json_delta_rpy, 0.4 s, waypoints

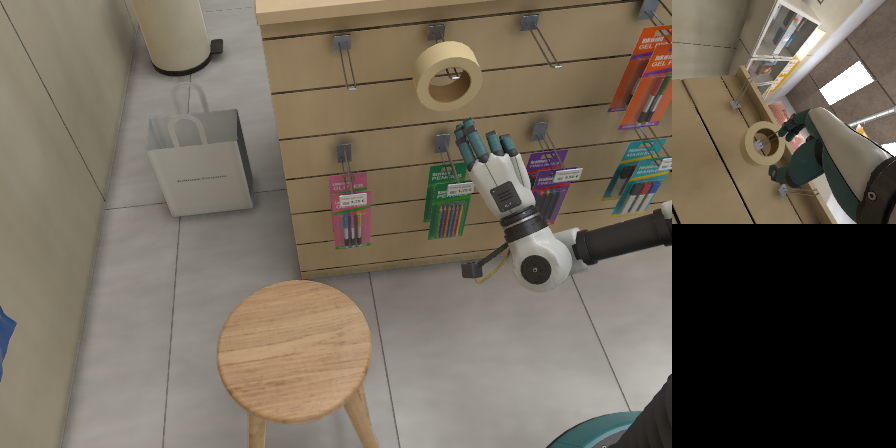R 339 -535 658, 11 -99 0, 50 5 86, 47, tips 15 16 124, 24 78 126, 7 78 125, -10 40 65, -21 39 60. Camera 517 177 1324, 5 -63 -77, -100 -1 -5

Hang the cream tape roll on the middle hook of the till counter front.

{"arm": {"position": {"x": -1.8, "y": 8.0, "z": 0.2}, "rotation": {"roll": -0.1, "pitch": 0.0, "yaw": 0.0}, "thumb": {"thumb_x": 0.1, "thumb_y": 0.2, "thumb_z": 0.2}, "index": {"index_x": 0.0, "index_y": -0.2, "index_z": 0.0}, "middle": {"middle_x": 0.0, "middle_y": 0.1, "middle_z": 0.0}, "ring": {"ring_x": 0.0, "ring_y": 0.1, "ring_z": 0.2}, "little": {"little_x": 0.3, "little_y": 0.0, "little_z": 0.0}}}
